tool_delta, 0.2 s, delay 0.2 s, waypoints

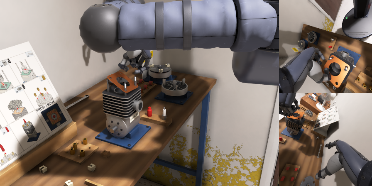R -113 288 1237, 0 100 0, -69 0 -73, 96, tips 15 -12 123, 24 104 125, 7 106 125, -10 40 66, -21 39 59. L -37 363 937, -50 87 -4, -70 -43 -57, 18, tips 17 -24 106, 17 -71 108, 6 -44 75, -10 -40 66, -22 -39 60. Base. Camera 1380, -1 42 91, 100 1 0

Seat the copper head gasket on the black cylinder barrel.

R500501500500500500500t500500500i500502498m500500500r500500499l500500500 L502496507501500500500t500499500i499500500m500500500r500500499l500500500 B499500500
